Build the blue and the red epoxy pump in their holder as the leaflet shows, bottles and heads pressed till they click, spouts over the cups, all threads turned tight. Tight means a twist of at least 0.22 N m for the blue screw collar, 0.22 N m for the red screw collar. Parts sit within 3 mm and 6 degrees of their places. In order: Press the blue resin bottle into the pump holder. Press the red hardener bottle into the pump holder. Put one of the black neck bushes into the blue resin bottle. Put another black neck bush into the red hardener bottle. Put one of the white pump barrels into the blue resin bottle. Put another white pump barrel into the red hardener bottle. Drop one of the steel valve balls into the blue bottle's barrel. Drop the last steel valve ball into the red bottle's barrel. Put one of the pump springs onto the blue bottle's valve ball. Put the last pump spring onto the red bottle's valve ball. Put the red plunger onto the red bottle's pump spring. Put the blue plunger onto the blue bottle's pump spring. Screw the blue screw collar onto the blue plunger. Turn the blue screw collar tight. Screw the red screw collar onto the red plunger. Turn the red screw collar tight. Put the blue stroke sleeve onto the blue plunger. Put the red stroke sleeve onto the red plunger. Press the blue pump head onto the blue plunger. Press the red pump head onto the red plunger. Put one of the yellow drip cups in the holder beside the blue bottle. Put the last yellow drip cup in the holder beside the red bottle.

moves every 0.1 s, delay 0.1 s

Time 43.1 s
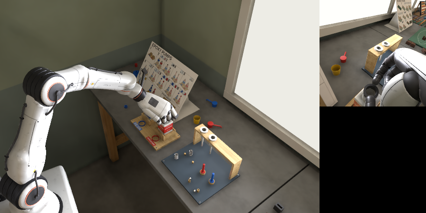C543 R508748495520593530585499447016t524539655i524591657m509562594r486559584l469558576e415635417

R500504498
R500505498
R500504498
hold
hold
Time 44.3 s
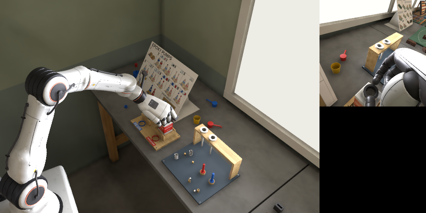C543 R508750495520593530585499447018t524538655i524592657m509562594r486559584l469558576e415636417

Rm500500509r500500505l500500504
Rm500501506l500500504
Rm500501504r500500503
Rr500500503
R502489497499499500500r500499502l501499502
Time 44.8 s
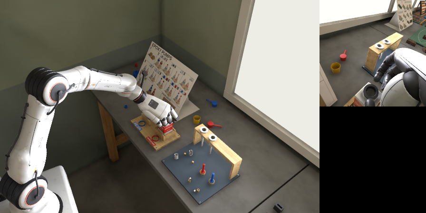C543 R508750495520593530585499447028t523532655i523600657m509562604r486559590l469557582e415636417

R507477495498498500500r500499502
R520475490496494502500
R534483484493489504500r500499502l500500501
R544490480491486505500
R545492480491486505500
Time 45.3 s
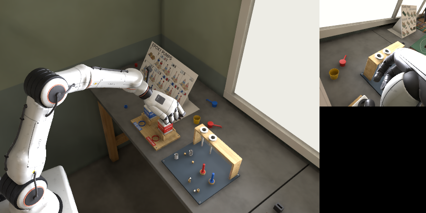C543 R518742490513596524591498458028t523532655i523601657m509562605r486558593l470556584e420635413

R545491480491486504500
R543492480491486502500
R543492480491486501500
R544494481490486501500
R540497483491488501500
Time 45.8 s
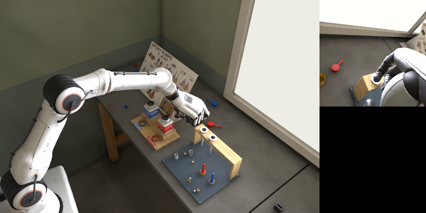C543 R542738479501600508599500484028t523532655i523601657m509562605r486557594l469556584e433643412

R530502486493491500500
R518502491496494499500
R506501496
hold
hold
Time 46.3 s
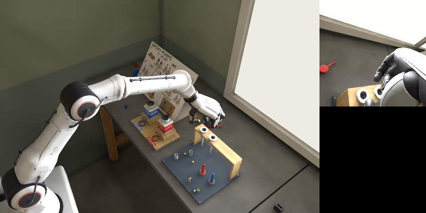C543 R553739473499600498600501496028t523532655i523601657m509562605r486557594l469556585e439647413

hold
hold
hold
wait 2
R499509499
R500518499501500500500
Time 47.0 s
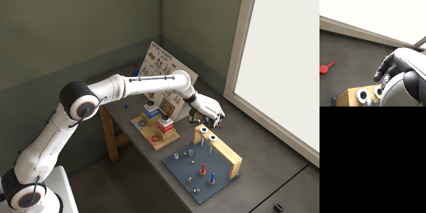C543 R553739474500600499600500496028t523532655i523601657m509562605r486557594l469556585e439647413

R500521499
R500516499
R499513499
R499512499
R499507499
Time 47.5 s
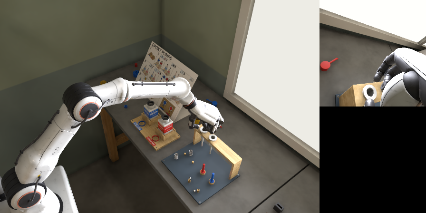C543 R553749474500600499600500496028t523532655i523601657m509562605r486557594l469556585e440649414

hold
hold
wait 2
R500498499
R500498498
hold
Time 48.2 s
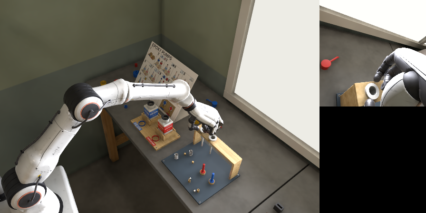C543 R553751474500600499600500496028t523532655i523601657m509562605r486557594l469556585e441650414

hold
hold
Rt501507500i500495500
hold
Ri501495500
Rt501503500i501494500
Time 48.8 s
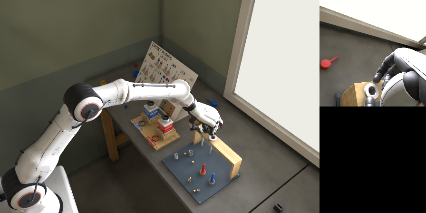C543 R553751473500600499600500496019t524539655i524596657m509562605r486557594l469556585e441650414

Rt500502500
Ri500495500
Rt500498499i500499499
Rt500501498i500497498m500500499r500500498l501500499
Rt500504497i501495497m500499495r500500496l501501496
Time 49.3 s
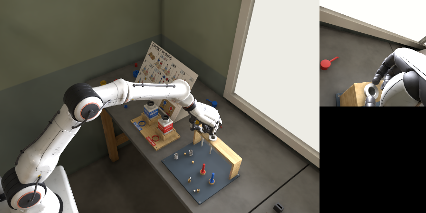C543 R553750474500600499600500496017t524539654i524591656m509562605r486557594l469556584e441650414

Rt500507498i501493498r500500496
R499490499m500500495r500500496l501501496
R499474499i501493498m500500495r500500496l501501497
R499457499r500500496l501501497
R499445499t501507498m500500496r500501496l500501497
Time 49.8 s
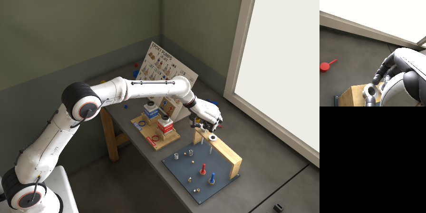C543 R553741473501600500600499496016t524539655i525590656m509562597r486557587l470558578e439647412

R499439500m500500496r500501496l500500497
R498437500m500500496r500501496l500501497
R489445506500499500500m500500496r499501496l500501497
R475454517500497500500
R461470528499494501500m500502498r499501497l500501498
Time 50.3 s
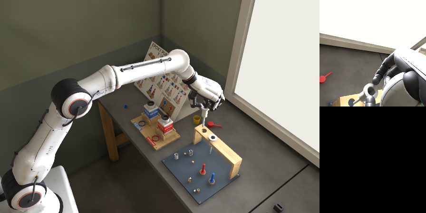C543 R549711477501600500600499498016t524539655i525590656m509562591r486559581l469559574e432641410

R454486534499493501500
R450498536500493501500m500502499r500502498
R450503535500493501500
R450503535500493501500
R450502536500493501500
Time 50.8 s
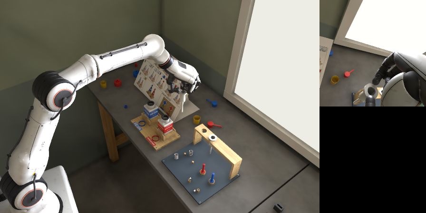C543 R523708497501600499599499510017t524539655i525590656m509564589r486560579l469560572e420635412

R450500536500493501500
R450497535500493501500
R452499533501493501500
R454503532501493501500
R464515525500495501500
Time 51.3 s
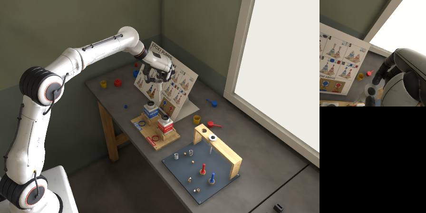C543 R496709517501600499597499523017t524539655i525590656m509564589r486560579l469560572e411634416

R476531516500497501500
R488542508501498501500
R495543502
R499538499
R501534498
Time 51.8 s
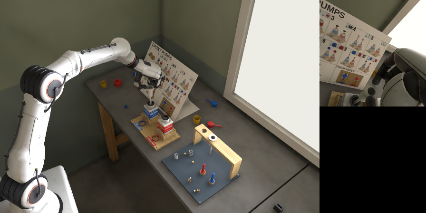C543 R489729522501600499596500527017t524539655i525590656m509564589r486560579l469560572e411637421

R501523498
R500509498
hold
hold
hold
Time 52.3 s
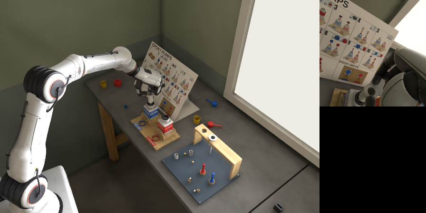C543 R490735522500600500596500527017t524539655i525590656m509564589r486560579l469560572e412638422

R501499496503500501500
R501500494506500501500
R501502495
R499503498502500500500
R499506499
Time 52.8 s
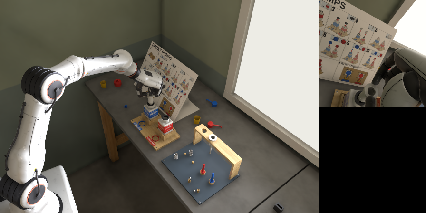C543 R490736521500600505596499527017t524539655i525590656m509564589r486560579l469560572e412636420

R500510498
R500521498
R500530498
R499524499
R499510499
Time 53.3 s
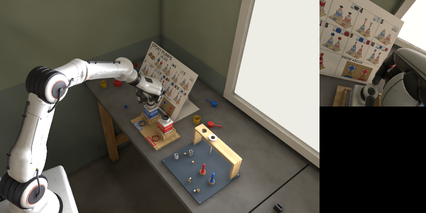C543 R490748521499600505596500527017t524539655i525590656m509564589r486560579l469560572e414639423

R499501498
R500499498
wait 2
Rt501505498i501495498
Rt500502499i500498499
Rt500499500i500501500
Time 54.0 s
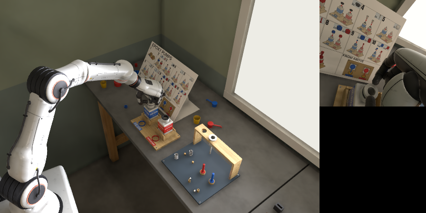C543 R490749521499600505596499527017t524539655i525590656m509564589r486560579l469560572e414639423

Rt500498500i500502500
Rt500497500i500503500
Rt499495500i499507500m500499505r500499502l501498503
Rt499494500i499508500m500499508r500499505l500498504
Rt499496500m500499508r500496507l501497508
Rm499500508r500498509l500499505
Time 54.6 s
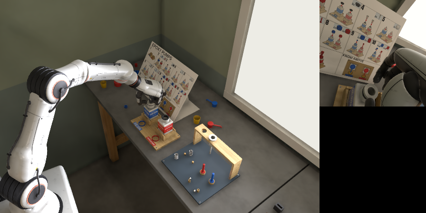C543 R490749521499600505596499527028t523533655i524599656m509563597r486558584l469557577e414639423

Rm499499507r500500506
R500497498m500499506r500500506l500500502
R505486494m500499504r500500503l501500502
R514475487500501500500t500501500r500500503l501500502
R529476475500502500500r500500502l501500502
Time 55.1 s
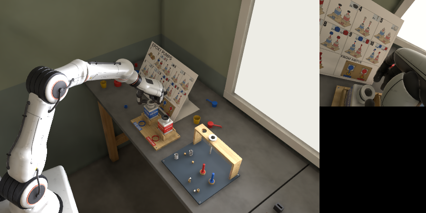C543 R493743519500600505597499526028t523532655i524600656m509562605r486557593l469557582e414637420

R541486464499503500500
R548493459499503500500l500499502
R548495459499502500500
R547496460499502500500
R548497459498503499500
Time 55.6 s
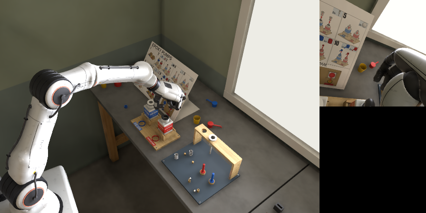C543 R515739500499600504597500522027t523533655i524600656m509562605r486557594l469556584e420636414

R549497459498503499500l501500501
R548497459499503499500
R548496459499503499500
R548497459499503499500
R548498459499503499500
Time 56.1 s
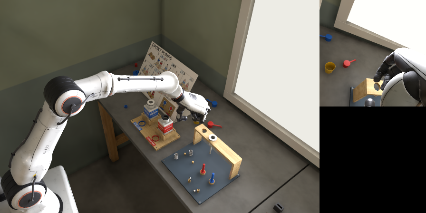C543 R544738476499600501599501517027t523533655i524600656m509562605r486557594l470556585e433640408

R547499460499503499500
R538502468499503499500
R526504477
R513503488
hold
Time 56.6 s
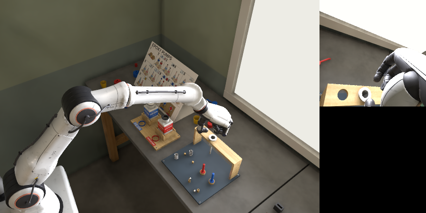C543 R562740461499600500599501513027t523533655i524600656m509562605r486557594l470556585e442646405

hold
R499499500
R500501499
R500512500500501499500
R500523501499501499500
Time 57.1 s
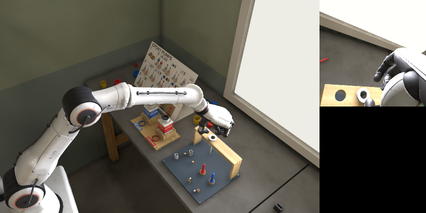C543 R562742461500600500599500513027t523533655i524600656m509562605r486557594l470556585e443646405

R499526501
R499520500500500499500
R499509499
R499502499
hold
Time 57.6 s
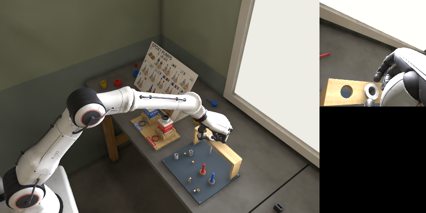C543 R562751461501600499599499512027t523533655i524600656m509562605r486557594l470556585e444649407

hold
Rt501504500i500497500
Rt501507500i501495500
hold
Ri500495500
Ri500495500
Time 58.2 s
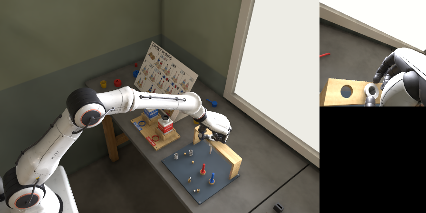C543 R562751461501600499599499512018t524539655i524595656m509562605r486557594l470556585e444649407

Rt500501500i500495500
Rt500497500i500499500
Rt500500499i501498499m500500499r500500498l500500499
R499497499t500502499i501497498m500500496r500500496l500500496
R499483499t500505499i500495498m500500495r500500496
R499466499i500496499m500500495r500500496l501501496
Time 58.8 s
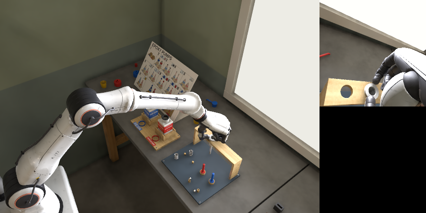C543 R562750461501600499599500512016t524539654i525591656m509562602r486557591l470556582e444648406

R499449499i500495499m500500495r500500496l501501496
R499441500t501505498m500500496r500500496
R499439500t501506498i501494498m500500496r500501496l500501497
R495442502t500507497i501493497m500500496r500501496l500501497
R480451511t500507498i501492497m500500496r500501496l500501497
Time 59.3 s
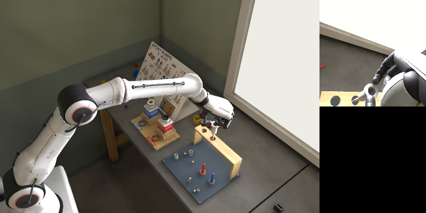C543 R562722461501600499599499512016t525540655i524591657m509562595r486557586l470557577e438642404

R464461521m500501496r499501496l500501497
R455471527l500501497
R451478530500501501500m500502497r499502498l500501498
R448485531
R447490531499501501500
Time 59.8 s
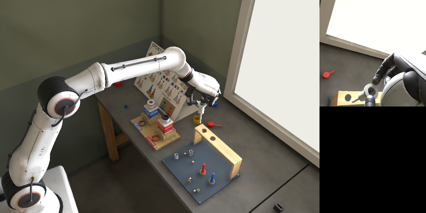C543 R541704474502600500599498511017t524539655i524591657m509563590r486559581l469559573e423633404

R446496531499501501500t500508497r500502499
R447503531
R453515528500501501500
R459525524
R471535516
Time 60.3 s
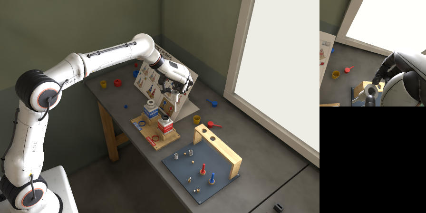C543 R515707491502600499600498509017t524540655i524591657m509564589r486561580l469559573e413630406

R483540509
R492544503
R497542500500500501500
R499535499
R499529498
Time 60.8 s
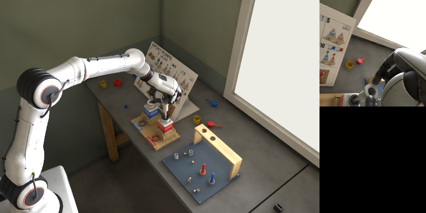C543 R508729495501600498600499509017t524540655i524591657m509564589r486561580l469559573e415633411

R499517498
hold
hold
Rt500505498i501494498
Rt500504498i501496498m500500501
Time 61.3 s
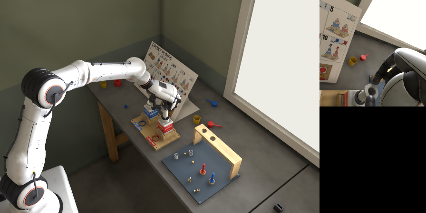C543 R508735495501600499600499509017t524540655i524591657m509564589r486561580l469559573e415633412

R500501498501500501500m500499502r500499501l501499501
R500503497m500499503r500499502l501499502
R501505497m500499503r500499503
R500509498501500500500
R500521499
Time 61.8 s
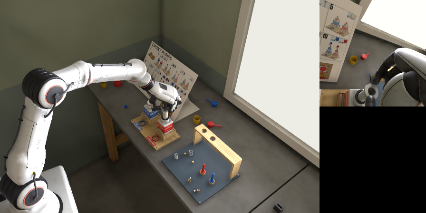C543 R508738495500600500600500509016t524539655i525591657m509563592r486560582l469558574e416633412

R500530499
R499524499l501500501
R499510498
R499501498i501495498r500500499
Ri501496499
